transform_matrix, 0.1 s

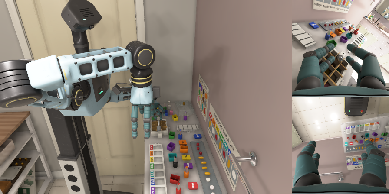R 364 -305 456, 0 0 -100, 0 100 0, 112, tips 19 -66 131, 19 66 131, -19 66 131, -19 -66 131. L 359 263 107, 51 -78 -37, -64 -63 44, 29, tips 18 23 131, 19 -22 131, -19 -22 131, -19 22 131. Base. Camera 468 -841 831, -15 87 -46, 99 14 -5
right matrix: -1.000 0.002 -0.002 0.364 0.002 1.000 0.001 -0.305 0.002 0.001 -1.000 0.456; gripper: 0.112; thumb: 0.019 -0.066 0.131; index: 0.019 0.066 0.131; middle: -0.019 0.066 0.131; ring: -0.019 -0.066 0.131
left matrix: 0.570 -0.641 0.514 0.359 -0.012 -0.632 -0.775 0.263 0.821 0.436 -0.368 0.107; gripper: 0.029; thumb: 0.018 0.023 0.131; index: 0.019 -0.022 0.131; middle: -0.019 -0.022 0.131; ring: -0.019 0.022 0.131
base: 0.000 0.000 0.000

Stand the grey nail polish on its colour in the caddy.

right matrix: -1.000 0.002 -0.001 0.364 0.002 1.000 0.001 -0.305 0.001 0.001 -1.000 0.456
left matrix: 0.571 -0.641 0.513 0.361 -0.012 -0.632 -0.775 0.254 0.821 0.436 -0.368 0.096; gripper: 0.021; thumb: 0.018 0.019 0.131; index: 0.019 -0.018 0.131; middle: -0.019 -0.018 0.131; ring: -0.019 0.017 0.131
